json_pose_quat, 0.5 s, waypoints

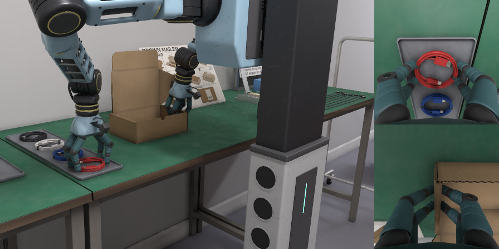R 427 -110 47, 20 0 -98, 1 100 0, 3, tips 19 -8 130, 19 11 130, -19 11 131, -19 -9 130. L 302 342 20, 0 0 -100, 1 100 0, 73, tips 18 45 131, 19 -45 131, -19 -45 131, -19 44 131. Base. Camera -609 901 426, 67 -69 -27, -71 -70 3
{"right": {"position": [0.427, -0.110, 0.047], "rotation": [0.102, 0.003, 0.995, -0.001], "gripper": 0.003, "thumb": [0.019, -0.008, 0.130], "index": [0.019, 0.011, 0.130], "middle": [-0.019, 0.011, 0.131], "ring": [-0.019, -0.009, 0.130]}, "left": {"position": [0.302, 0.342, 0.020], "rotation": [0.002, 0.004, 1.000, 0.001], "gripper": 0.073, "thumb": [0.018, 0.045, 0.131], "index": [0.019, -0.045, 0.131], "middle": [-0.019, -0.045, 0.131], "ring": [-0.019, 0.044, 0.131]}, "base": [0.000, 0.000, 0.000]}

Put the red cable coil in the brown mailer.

{"right": {"rotation": [0.102, 0.004, 0.995, -0.002], "gripper": 0.000, "thumb": [0.019, 0.013, 0.118], "index": [0.019, -0.020, 0.111], "middle": [-0.019, -0.022, 0.109], "ring": [-0.019, 0.021, 0.110]}, "left": {"position": [0.311, 0.324, 0.092], "gripper": 0.058, "thumb": [0.018, 0.031, 0.131], "index": [0.019, -0.025, 0.130], "middle": [-0.019, -0.024, 0.130], "ring": [-0.019, 0.025, 0.130]}}
